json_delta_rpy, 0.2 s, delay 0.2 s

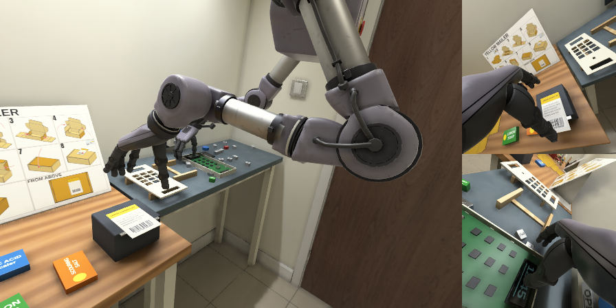R 512 -228 32, 0 -4 -100, 22 97 -4, 75, tips 16 1 124, 24 90 125, 5 91 126, -11 40 66, -27 38 60. L 261 300 188, 0 0 -100, -100 0 0, 96, tips 15 12 123, 26 -105 124, 5 -106 125, -16 -106 122, -40 -102 103. Base. Camera -111 688 443, 38 -87 -32, -89 -43 13

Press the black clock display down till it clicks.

{"right": {"position": {"x": 0.8, "y": -0.4, "z": 18.5}, "grip": 0.71, "thumb": {"thumb_x": 1.2, "thumb_y": -1.9, "thumb_z": -0.4}}}
